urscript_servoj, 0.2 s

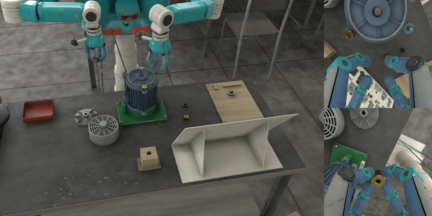R joints 85 55 -70 121 96 -89 -74, 370 -158 255, 0 0 -100, -92 38 0, 18, tips 0 -16 123, 16 0 123, 0 15 124, -16 0 123. L joints 90 32 -64 76 -89 100 -107, 507 84 297, -1 0 -100, -98 -18 1, 31, tips 0 23 123, 22 0 123, 0 -22 123, -22 0 123. Torso joints 463. Base. Camera 1606 -150 1118, -71 16 -69, 19 98 4
servoj([1.4858, 0.9549, -1.2281, 2.1105, 1.6786, -1.5534, -1.2887]) # right
rq_move(219) # right
set_thumb([0.000, -0.016, 0.123]) # right
set_index([0.016, 0.000, 0.123]) # right
set_middle([0.000, 0.015, 0.124]) # right
set_ring([-0.016, 0.000, 0.123]) # right
servoj([1.5689, 0.5507, -1.1093, 1.3319, -1.5474, 1.7495, -1.8634]) # left
rq_move(191) # left
set_thumb([0.000, 0.023, 0.123]) # left
set_index([0.022, 0.000, 0.123]) # left
set_middle([0.000, -0.022, 0.123]) # left
set_ring([-0.022, 0.000, 0.123]) # left
set_torso([0.463])
set_base([0.000, 0.000, 0.0000])

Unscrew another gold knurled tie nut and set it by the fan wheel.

servoj([1.3934, 0.9613, -1.2899, 2.1423, 1.5664, -1.4938, -1.0624]) # right
rq_move(251) # right
set_thumb([0.000, -0.010, 0.121]) # right
set_index([0.007, 0.000, 0.119]) # right
set_middle([0.000, 0.005, 0.119]) # right
set_ring([-0.007, 0.000, 0.119]) # right
servoj([1.6207, 0.3837, -1.1410, 1.0957, -1.5836, 1.7130, -2.2435]) # left
set_index([0.023, 0.000, 0.123]) # left
set_ring([-0.023, 0.000, 0.123]) # left
set_base([0.000, 0.000, 0.0002])
